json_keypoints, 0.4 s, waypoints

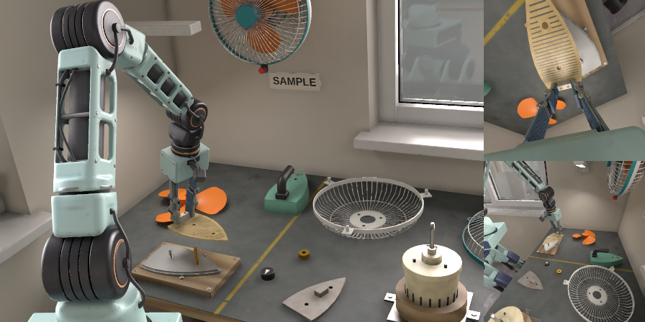R 525 -1 126, 17 23 -96, -76 64 1, 31. Camera -665 -384 793, 90 17 -41, 13 -98 -11
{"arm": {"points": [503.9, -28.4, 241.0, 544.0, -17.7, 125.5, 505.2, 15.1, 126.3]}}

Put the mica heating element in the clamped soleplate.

{"arm": {"points": [474.2, 28.9, 231.5, 509.7, 60.2, 119.0, 467.3, 76.2, 119.2]}}
